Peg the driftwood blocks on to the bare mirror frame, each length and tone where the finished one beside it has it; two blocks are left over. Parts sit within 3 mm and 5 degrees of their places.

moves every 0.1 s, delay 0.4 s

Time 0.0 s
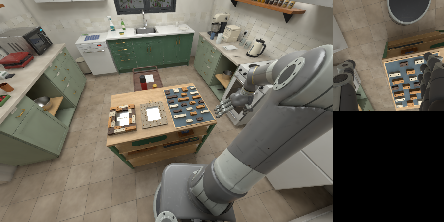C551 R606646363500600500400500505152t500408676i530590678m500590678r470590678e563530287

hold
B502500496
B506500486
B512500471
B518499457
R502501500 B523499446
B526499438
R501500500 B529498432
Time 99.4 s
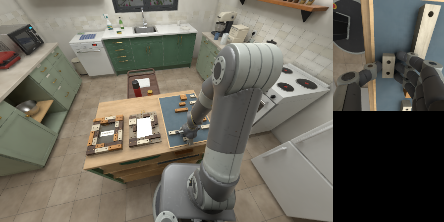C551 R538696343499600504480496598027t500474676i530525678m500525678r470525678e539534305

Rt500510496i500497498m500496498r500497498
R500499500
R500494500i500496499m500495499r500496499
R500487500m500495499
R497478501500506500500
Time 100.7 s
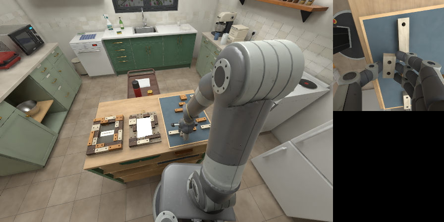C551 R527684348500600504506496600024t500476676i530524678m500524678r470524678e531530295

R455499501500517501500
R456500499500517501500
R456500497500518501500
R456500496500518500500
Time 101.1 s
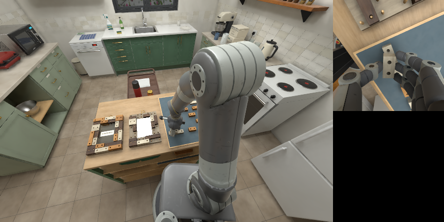C551 R508683353502600504532496595024t500476676i530524678m500524678r470524678e521532297

R456499495500517500500
R455500495501517501500
R456500496501517501500
R456500496500517500500
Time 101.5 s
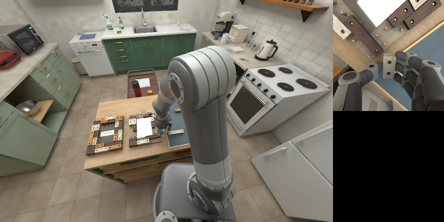C551 R489683352502600503557496582024t500476676i530524678m500524678r470524678e510535296

R456501498500518500500
R455502498500518501500
R456502499500517501500
R458503501500517500500
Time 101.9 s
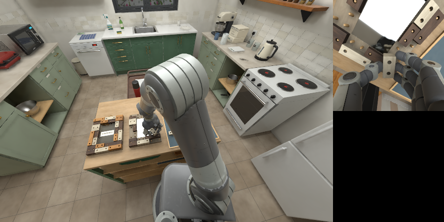C551 R469683350503600503576496565024t500476676i530524678m500524678r470524678e499539294

R461505502500517500500
R471508502500515501500
R482510502501513501500
R492506501501508501500
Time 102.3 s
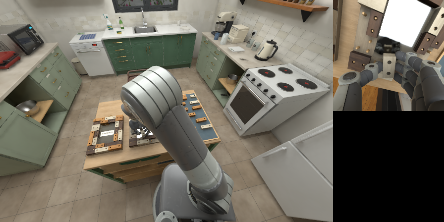C551 R449684350504600501591496542024t500476676i530524678m500524678r470524678e487545293

R498502500
R501500500
Rt500507498
hold
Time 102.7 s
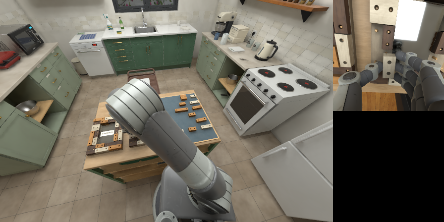C551 R438687351504600501598496521024t500476676i530524678m500524678r470524678e480551293

hold
R499502500500500498500
R498504501500499497500
R497504501500499497500
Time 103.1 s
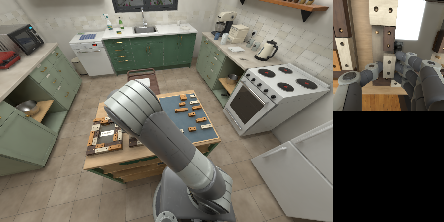C551 R438688351504600501598496520024t500476676i530524678m500524678r470524678e480551293

R499503500
R501505500
R501508500
R500509500
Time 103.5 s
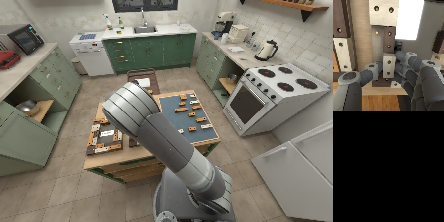C551 R437689351507600501597493521024t500476676i530524678m500524678r470523678e478553293

R500508500
hold
R500501500
hold
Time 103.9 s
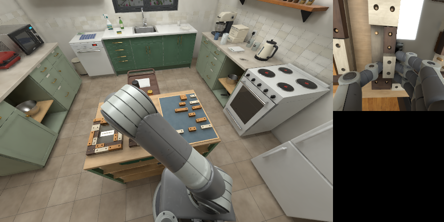C551 R437692351507600501597493521024t500476676i530524678m500524678r470523678e476555294

hold
Rt500504499i500498499m500497499r500498499
R501499500t500499500i500499500m500499500r500499500
R501498500t500498500i500502500m500502500r500502500
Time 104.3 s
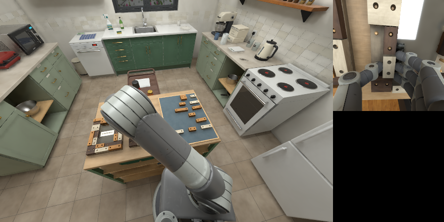C551 R437693351507600501597493521024t500476676i530524678m500524678r470523678e476555294

R500497500t500497500i500503500m500503500r500503500
R500493500t500497500i500505500m500505500r500505500
R501488500500499500500t500492500i500508500m500508500r500508500
R508482501500494500500t500489500i500509500m500509500r500509500
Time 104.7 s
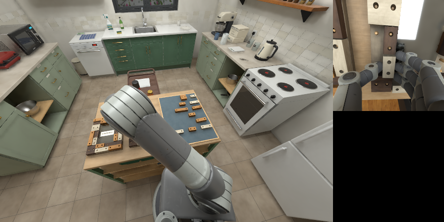C551 R437693351507600501597493521026t500474676i530524678m500524678r470524678e476555294

R518479502500489500500
R534484504500486501500
R547491506499486501500r500502500
R554496507499486500500
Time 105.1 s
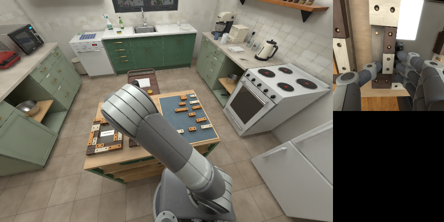C551 R439688351507600502597493525040t500468676i530532678m500531678r470531678e479552293

R554498507500486500500
R553499506500486500500
R554499507500486499500
R554499507500486499500
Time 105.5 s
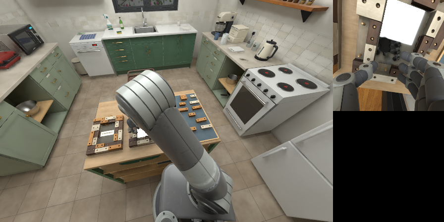C551 R457683353506600503589494545049t500462676i530535678m500535678r470535678e491543294

R554499507499486500500
R554500507499486500500
R554500507500486500500
R553500506500485500500
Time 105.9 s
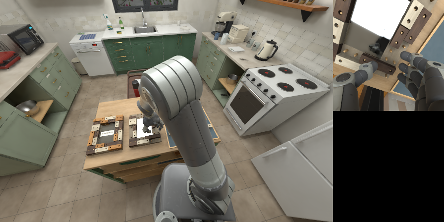C551 R481683356505600504577494563049t500462676i530535678m500535678r470535678e504537296

R553499506500486499500
R554499507499486499500
R554500508499486500500
R554500507500486500500
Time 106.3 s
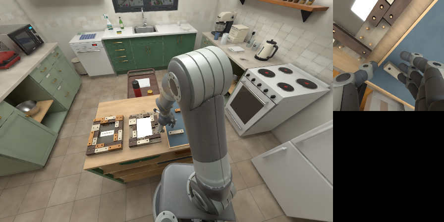C551 R504683359503600504561495579049t500462676i530535678m500535678r470535678e517534299

R554500506500485500500
R553500506500486499500
R553500507500486499500
R554501507500486500500
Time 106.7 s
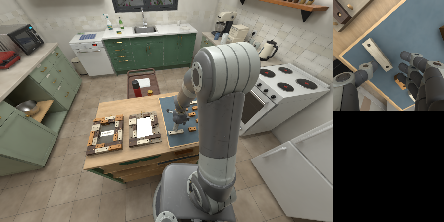C551 R528683362502600504543495590049t500462676i530535678m500535678r470535678e529533301

R554501507499486500500
R554501507499485499500
R552501507500485499500
R547503506500486500500
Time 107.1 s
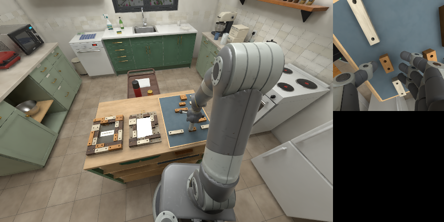C551 R552683365501600505522495597049t500462676i530535678m500535678r470535678e541534304

R541505505500486500500
R529509504500486500500
R518511502500487499500
R508507501
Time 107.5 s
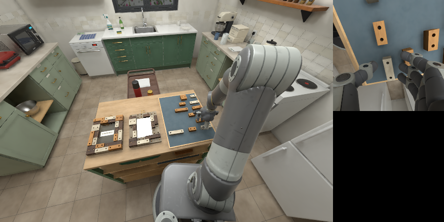C551 R575683368500600504500496600049t500462676i530535678m500535678r470535678e553537308

R502502500500498500500
hold
hold
hold
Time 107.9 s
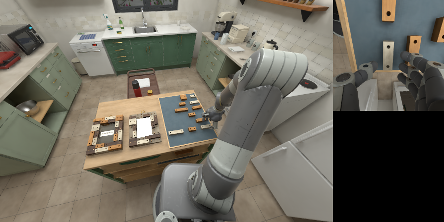C551 R584687369500600503482497598049t500462676i530535678m500535678r470535678e560540311

hold
R499511501501500500500t500506500i500495500m500494500r500495500
R499521501
R500521501i500495500r500495500
R500514501t500506500i500495500m500494500r500495500
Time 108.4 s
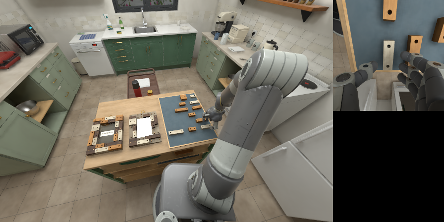C551 R584687369499600503482497598049t500462676i530535678m500535678r470535678e560540311

R500507499t500506500i500495500m500494500r500495500
Rt500506500i500495500m500494500r500495500
Rt500506500i500495500m500494500r500495500
R500500500t500506500i500495500m500494500r500495500
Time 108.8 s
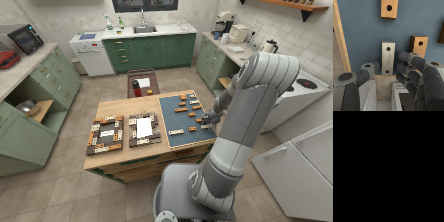C551 R583695369499600504482496598037t500468676i530530678m500529678r470530678e563544315

Rt500502500i500495500m500494500r500495500
Rt500500499i500495500m500499499r500495500
Rt500503499i500499500m500498499r500499500
Rt500507498m500497498r500499499
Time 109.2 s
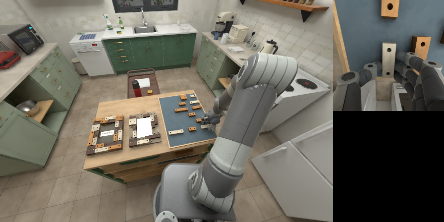C551 R583696369499600504482496598025t500474676i530524678m500523679r470524678e563544316

R499499500t500510497i500499499m500495499r500499499
R499494500t500511497i500497499r500497499
R499487500500501500500i500496498
R497477500500506500500t500509497m500494498
R492472499500512500500m500493498r500495498
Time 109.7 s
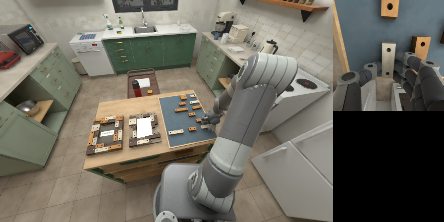C551 R583696369499600504482496598024t500474676i530523678m500522678r470523678e563544316

R478478498500516500500
R464487497500517500500
R457494496500517499500
R455497496500517500500
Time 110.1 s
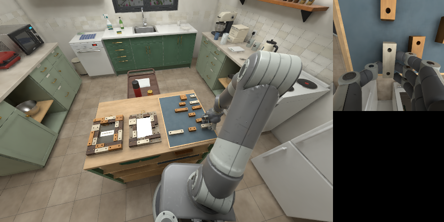C551 R582688369500600504488496599023t500475676i530523678m500522679r470523678e558540310

R456499496500517500500
R457499496500518500500
R455499496500517501500
R455500495500517501500
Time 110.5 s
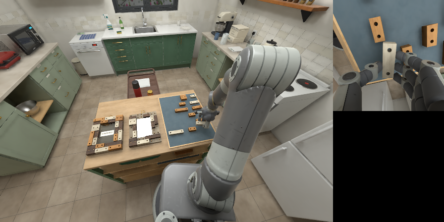C551 R567683368501600505514495599023t500475676i530523678m500522679r470523678e547536307

R456500496500517500500
R456500496499517500500
R456500496500517501500
R456500496500518501500
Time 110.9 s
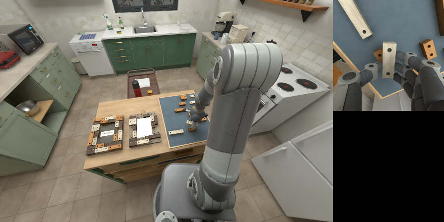C551 R547683366502600505540495592023t500475676i530523678m500522679r470523678e535534305

R457500496500518500500
R456500496500517500500
R456501496500517501500
R456501496500517501500
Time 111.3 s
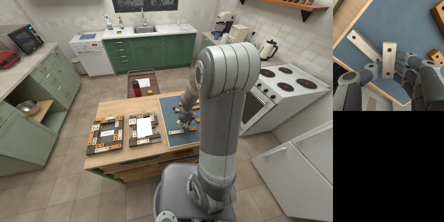C551 R528683364503600504563495578023t500475676i530523678m500522679r470523678e525534303

R456501496500517500500
R456502496500517500500
R457504496500517500500
R461505496500517501500
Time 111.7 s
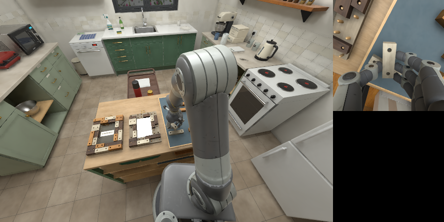C551 R508683363504600503581496558023t500475676i530523678m500522679r470523678e514536301

R471508497501516501500
R482510498501514500500
R491506500500508500500
R498502500
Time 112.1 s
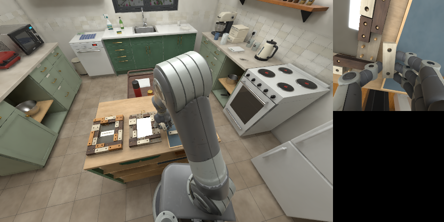C551 R489685361505600501593495535023t500475676i530523678m500522679r470523678e503540300

hold
hold
R499501500
R498502500500499500500
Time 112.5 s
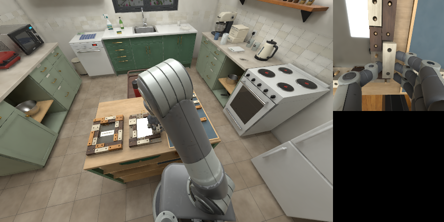C551 R482688360505600501598495519023t500475676i530523678m500522679r470523678e498542300

R499504499
R500506499
R500507500
R499507500
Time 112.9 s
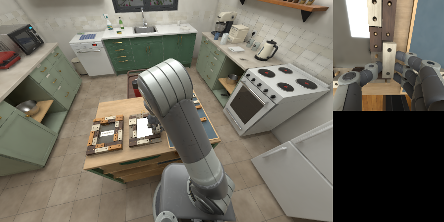C551 R482688360505600501598495519023t500475676i530523678m500522679r470523678e498542300

R500506500
R500505500
R500503500
hold
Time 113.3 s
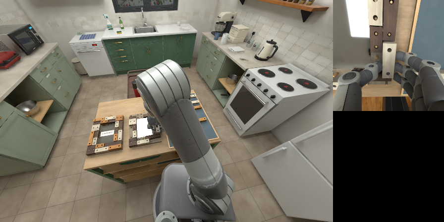C551 R482691360505600501598495520023t500475676i530523678m500522679r470523678e496544302

hold
Rt500506498i500497499m500495498r500497499
R501499500t500502500i500499500m500498500r500499500
Rt500499500i500501500m500501500r500501500
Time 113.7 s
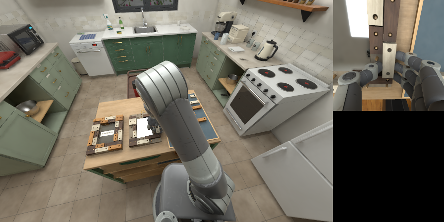C551 R481693360505600501598495520023t500475676i530523678m500522679r470523678e496545303

R500497500t500498500i500502500m500502500r500502500
R500493500t500497500i500504500m500504500r500504500
R502488500500499500500t500496500i500505500m500505500r500505500
R508483500500494500500t500489500i500511500m500512500r500511500
R515481500500488500500i500509500
R524486500500484499500m500507499
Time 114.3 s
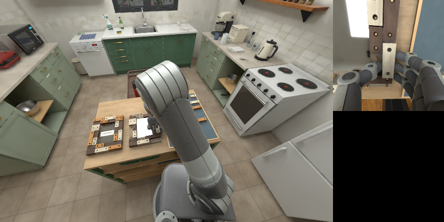C551 R482691360505600501598495520028t500473676i530525678m500524679r470525678e496544302

R529493501500482499500
R531498501499481500500
R531498502500481500500
R532498501500481499500
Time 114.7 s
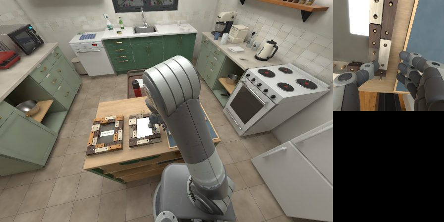C551 R488684360505600502593495535048t500464676i530534678m500535679r470535678e503539299

R531499501500481499500
R531500501500481500500
R532499502500481500500
R532499501500482500500
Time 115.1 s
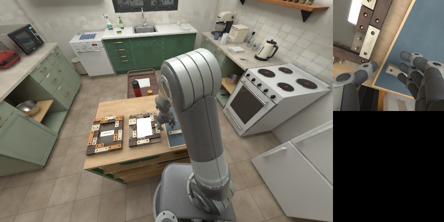C551 R502683361504600504579494561050t500462676i530535678m500535678r470535678e512536300

R531500501500482500500
R531500502501481499500
R531501501501481499500
R532501500500482500500
